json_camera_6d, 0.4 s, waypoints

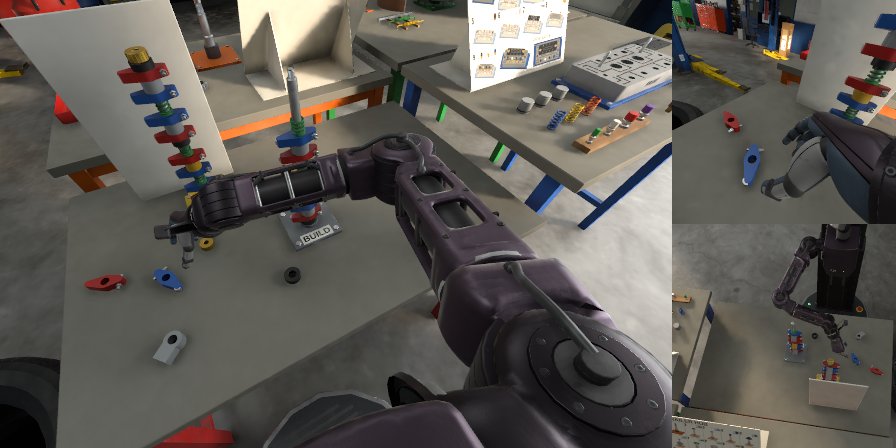R -297 51 538, -39 78 49, -61 -62 50, 36, tips 12 6 104, 13 72 106, 5 36 62, -8 34 55, -18 33 50. Base. Head -28 52. Camera 1266, 0 -61 -79
{"arm": {"position": [-0.297, 0.051, 0.538], "rotation": [-0.690, 0.107, -0.716, -0.611, -0.616, 0.497], "gripper": 0.036, "thumb": [0.012, 0.006, 0.104], "index": [0.013, 0.072, 0.106], "middle": [0.005, 0.036, 0.062], "ring": [-0.008, 0.034, 0.055], "little": [-0.018, 0.033, 0.050]}, "base": [0.000, 0.000, 0.000], "head": [-0.489, 0.908]}

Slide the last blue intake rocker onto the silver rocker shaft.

{"arm": {"position": [-0.325, 0.072, 0.569], "rotation": [-0.679, 0.114, -0.725, -0.620, -0.618, 0.484], "gripper": 0.036, "thumb": [0.012, 0.005, 0.104], "index": [0.013, 0.073, 0.105], "middle": [0.005, 0.036, 0.062], "ring": [-0.008, 0.034, 0.055], "little": [-0.018, 0.033, 0.049]}, "base": [0.000, 0.000, 0.000], "head": [-0.488, 0.908]}
